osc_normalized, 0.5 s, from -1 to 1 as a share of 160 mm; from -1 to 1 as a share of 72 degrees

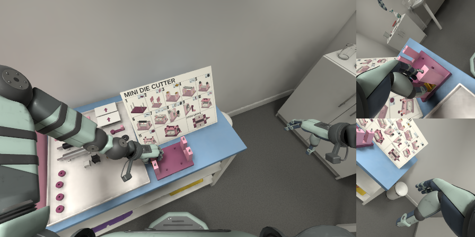R 389 -412 240, 2 -1 -100, 94 34 1, 81, tips 13 -10 103, 18 89 104, 4 90 105, -10 90 102. L 376 99 90, 3 2 -100, -37 93 1, 29, tips 12 -19 105, 17 -60 105, 4 -60 105, -11 -60 102. Base. Head 0 55. Camera 126 -2 742, 58 0 -82, -1 -100 0

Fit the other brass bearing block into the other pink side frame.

[0.000, 0.000, 0.000, 0.000, 0.000, 0.000, -1.00, 0.000, 0.000, 0.000, 0.000, 0.000, 0.000, 0.000, 0.000, 0.000, 0.000, 0.000, 0.000, 0.001, 0.001, 0.260, 0.000, 0.000, 0.000, 0.28, 0.000, 0.000, 0.000, 0.000, 0.000, 0.000, 0.000, 0.000, 0.000, 0.000, 0.000, 0.000, 0.000, 0.000, 0.000, 0.000, 0.000]
